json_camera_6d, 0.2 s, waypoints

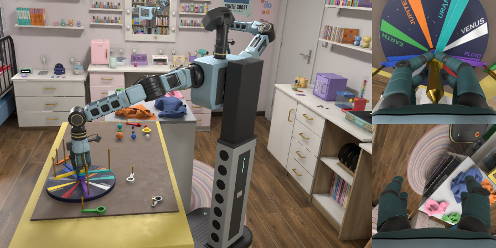R 233 -430 2261, -5 93 36, -67 23 -70, 112, tips 19 -66 131, 19 66 131, -19 66 131, -19 -66 131. L -425 179 1390, -5 94 35, 61 31 -73, 1, tips 19 9 129, 19 -8 129, -19 -13 131, -19 14 131. Base. Camera 766, 5 -93 -36
{"right": {"position": [0.233, -0.430, 2.261], "rotation": [0.736, 0.280, -0.616, -0.675, 0.231, -0.701], "gripper": 0.112, "thumb": [0.019, -0.066, 0.131], "index": [0.019, 0.066, 0.131], "middle": [-0.019, 0.066, 0.131], "ring": [-0.019, -0.066, 0.131]}, "left": {"position": [-0.425, 0.179, 1.390], "rotation": [0.789, -0.176, 0.589, 0.612, 0.308, -0.729], "gripper": 0.001, "thumb": [0.019, 0.009, 0.129], "index": [0.019, -0.008, 0.129], "middle": [-0.019, -0.013, 0.131], "ring": [-0.019, 0.014, 0.131]}, "base": [0.000, 0.000, 0.000]}

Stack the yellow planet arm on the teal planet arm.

{"right": {"position": [0.232, -0.430, 2.261], "rotation": [0.736, 0.280, -0.616, -0.675, 0.232, -0.701], "gripper": 0.112, "thumb": [0.019, -0.066, 0.131], "index": [0.019, 0.066, 0.131], "middle": [-0.019, 0.066, 0.131], "ring": [-0.019, -0.066, 0.131]}, "left": {"position": [-0.426, 0.180, 1.390], "rotation": [0.789, -0.179, 0.587, 0.612, 0.308, -0.729], "gripper": 0.020, "thumb": [0.018, 0.021, 0.131], "index": [0.019, -0.020, 0.131], "middle": [-0.019, -0.021, 0.131], "ring": [-0.019, 0.020, 0.131]}, "base": [0.000, 0.000, -0.001]}
